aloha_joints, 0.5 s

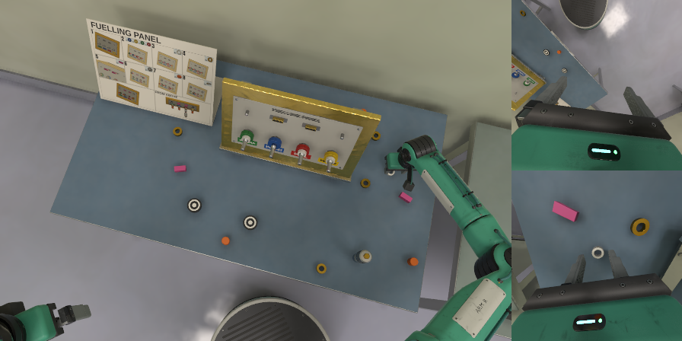R joints 24 71 -42 73 77 -71 21, 486 -667 49, -2 0 -100, 42 91 -1, 45. L joints 152 46 -117 107 134 -99 55, 441 237 634, 0 0 -100, 0 100 0, 110. Torso joints 808. Base. Camera 371 -102 1324, 24 -11 -97, -42 -91 0
[2.649, 0.806, -2.033, 1.869, 2.343, -1.733, 0.954, 1.00, 0.424, 1.232, -0.733, 1.274, 1.339, -1.234, 0.369, 0.41, 0.808, 0.000, 0.000, 0.000]

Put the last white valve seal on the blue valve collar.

[2.649, 0.805, -2.033, 1.869, 2.344, -1.733, 0.955, 1.00, 0.434, 1.173, -0.742, 1.199, 1.307, -1.211, 0.341, 0.41, 0.808, 0.000, 0.000, 0.000]
